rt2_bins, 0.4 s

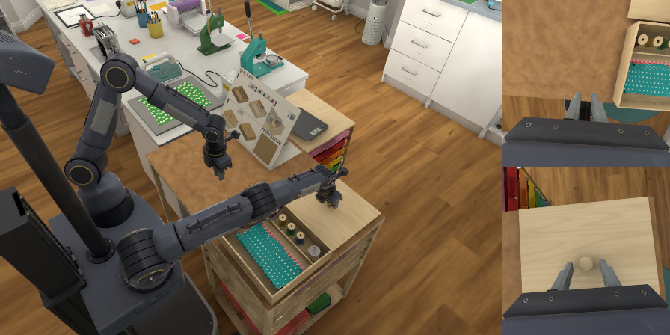R 754 -254 46, 37 0 -93, 0 -100 0, 50. L 423 12 197, 0 0 -100, 0 -100 0, 19. Base. Camera 8 -716 1156, 41 53 -74, 79 -61 0

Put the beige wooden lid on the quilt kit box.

0 131 128 121 128 128 128 139 128 128 128 128 128 128 212 128 128 128
